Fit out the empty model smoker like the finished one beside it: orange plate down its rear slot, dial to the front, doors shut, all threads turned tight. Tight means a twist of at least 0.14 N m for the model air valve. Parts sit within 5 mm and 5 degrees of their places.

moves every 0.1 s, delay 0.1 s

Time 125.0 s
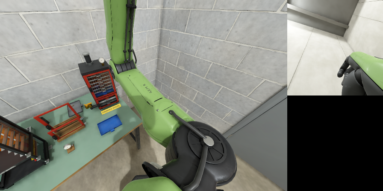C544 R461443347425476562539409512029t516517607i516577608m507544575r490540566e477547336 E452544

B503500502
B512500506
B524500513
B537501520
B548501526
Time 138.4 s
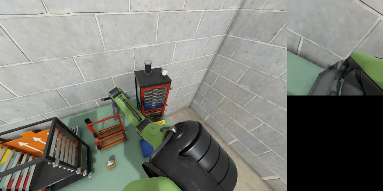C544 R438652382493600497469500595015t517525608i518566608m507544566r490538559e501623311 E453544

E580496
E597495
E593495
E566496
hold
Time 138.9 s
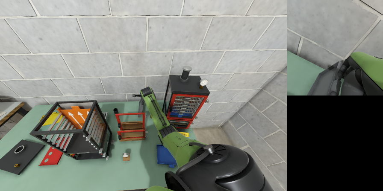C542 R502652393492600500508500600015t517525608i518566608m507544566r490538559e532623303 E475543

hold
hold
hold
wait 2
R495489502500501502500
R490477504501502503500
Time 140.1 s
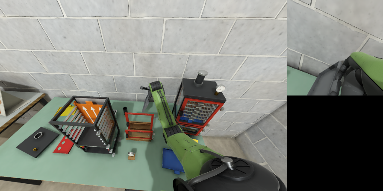C542 R508634394484599504521499598015t517525608i518566608m507544566r490538559e534618305 E480543

R483447497502505508500
R483446495502504508500
R484447493502504508500
R485447491502504508500
R486447490502503508500
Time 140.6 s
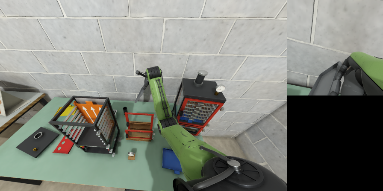C542 R499607393470595510529499596015t517525608i518566608m507544566r490538559e527610313 E480543

R487446491503502507500
R489445494503501506500
R490445499504499504500
R491445503505498503500
R492445504506497502500
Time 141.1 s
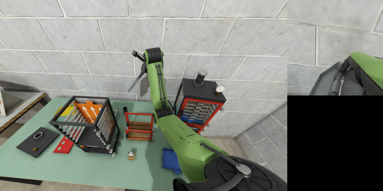C542 R493579390461590516533498595015t517525608i518566608m507544566r490538559e520597321 E480543

R493445503506497502500
R493444500507497501500
R494444498507497501500
R495444496507497501500
R496444494506497501500
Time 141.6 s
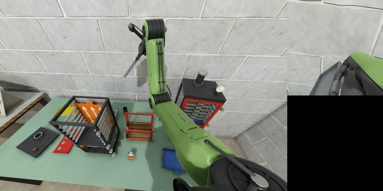C542 R489551391457587523528488595015t517525608i518566608m507544566r490538559e516579327 E480543

R497446492506497501500
R497449490506498501500
R498459491505498501500
R499471493504499501500
R499485496
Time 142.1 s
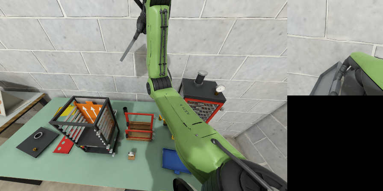C542 R488525388455584530524479595015t517525608i518566608m507544566r490538559e513560330 E480543

hold
hold
hold
hold
hold
B499500498
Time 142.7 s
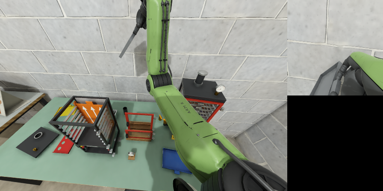C542 R488522387454583531523477595015t517525608i518566608m507544566r490538559e512558330 E480543

B497500494
B496500489
B494500485
B492500481
B490500478
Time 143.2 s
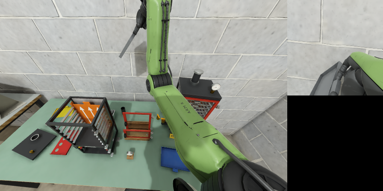C542 R488522387454583531523477595015t517525608i518566608m507544566r490538559e512558330 E480543

R501499499 B489500473
B487500469
R501499499 B485500465
B483501462
B482501458
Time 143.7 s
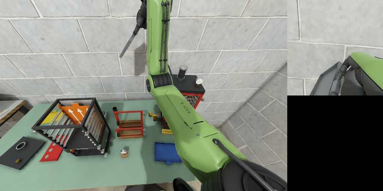C542 R488522387454583531524477595015t517525608i518566608m507544566r490538559e511558331 E480543

B480501454
B479501451
R500499499 B477501447
B476501444
B474501441
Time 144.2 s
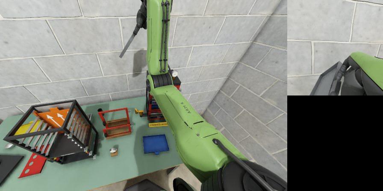C542 R488522387454583531524477595015t517525608i518566608m507544566r490538559e510558331 E480543

B472502437
R500499499 B471502434
B470502431
B469502430
B468502426
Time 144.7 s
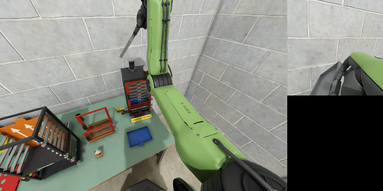C542 R488522387454583531524477594015t517525608i518566608m507544566r490538559e509558332 E480543

R500499499 B467503424
B466503421
B464503420
B464503419
B463503416
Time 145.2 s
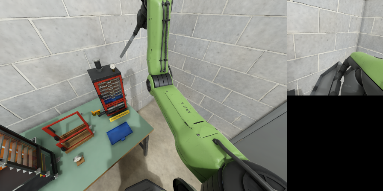C542 R488522387454583531524477594015t517525608i518566608m507544566r490538559e508558332 E480543

B463503414
R500499499 B461504413
B461504411
B460504411
B461504411
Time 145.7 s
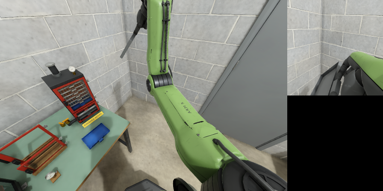C542 R488522387454583531524477594015t517525608i518566608m507544566r490538559e508558332 E480543

B460504410
B460504409
B459504409
B460504408
B460504408
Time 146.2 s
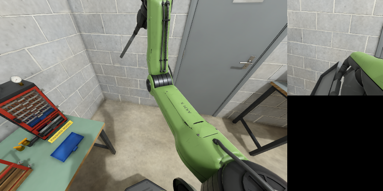C542 R488522387454583531524477594015t517525608i518566608m507544566r490538559e508558332 E480543

B460504408
B459504409
B460504409
B460504409
B461504410
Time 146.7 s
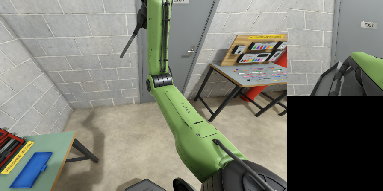C542 R488522387454583531524477594015t517525608i518566608m507544566r490538559e508558332 E480543

B461504412
B462504413
B463504415
B463504417
B464504420
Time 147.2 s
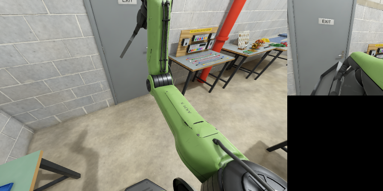C542 R488522387454583531524477594015t517525608i518566608m507544566r490538559e508558332 E480543

B465504422
B466504425
B467503429
B468503432
B469503434
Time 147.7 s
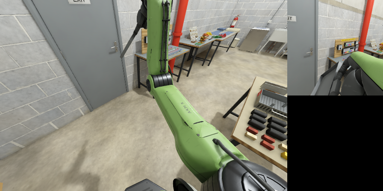C542 R488522387454583531524477594015t517525608i518566608m507544566r490538559e509558332 E480543

B470503436
B471502440
R499499499 B473502444
B474502447
B476502449
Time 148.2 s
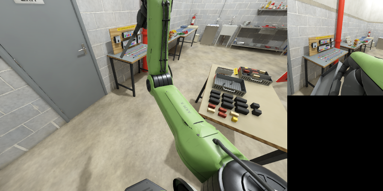C542 R488521387454583531524477594015t517525608i518566608m507544566r490538559e509558332 E480543

B477502452
B478502456
R499500500 B480501459
B481501463
B483501465
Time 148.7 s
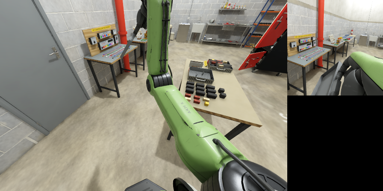C542 R488521387454583531524477594015t517525608i518566608m507544566r490538559e510558331 E480543

B485501467
R500499500 B487501471
B488501473
B489501477
R499499499 B491501482
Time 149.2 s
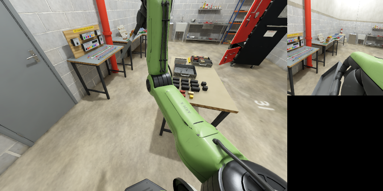C542 R488522387454583531524477594015t517525608i518566608m507544566r490538559e511558331 E480543

R498499499 B493501485
B495501488
B497501491
hold
hold
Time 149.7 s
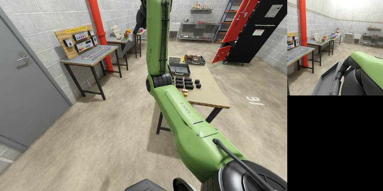C542 R488521387454583531523477595015t517525608i518566608m507544566r490538559e512558330 E480543

hold
B500500501
B498500504
B495500509
B492500516
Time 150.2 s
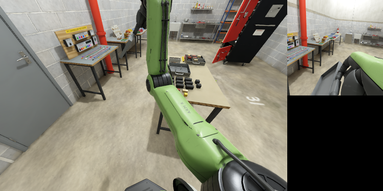C542 R488522387454583531523477595015t517525608i518566608m507544566r490538559e512558330 E480543

B489500525
B486500532
R498499499 B483499538
B480499545
B477499552
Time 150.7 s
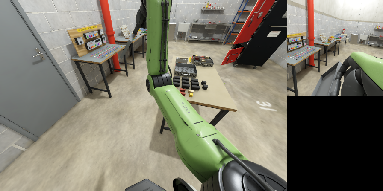C542 R487522387454583531523477595015t517525608i518566608m507544566r490538559e514558331 E480543

R499499498500500500500 B474498558
B472498565
B469497569
B467497573
R500499499 B464496577
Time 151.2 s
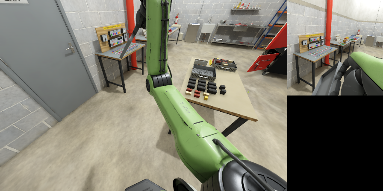C542 R487522387454583531523478595015t517525608i518566608m507544566r490538559e514558331 E480543

B463496580
R499499499 B461495582
B459495584
B457495585
B456495585
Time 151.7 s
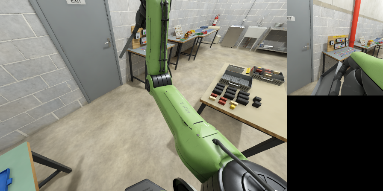C542 R487522387454583531523478595015t517525608i518566608m507544566r490538559e515558331 E480543

B455495587
B455495587
B454495588
B454494588
B453494589
